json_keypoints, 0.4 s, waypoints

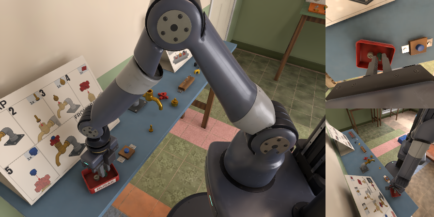R 503 -27 35, 0 0 -100, -50 -86 0, 16. Camera 352 394 686, -4 -75 -66, -100 1 6
{"arm": {"points": [502.7, -26.8, 154.6, 512.0, -11.3, 34.6, 494.0, -42.0, 34.6]}}

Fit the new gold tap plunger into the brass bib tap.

{"arm": {"points": [502.4, -26.7, 168.7, 511.7, -11.3, 48.7, 493.9, -41.9, 48.6]}}
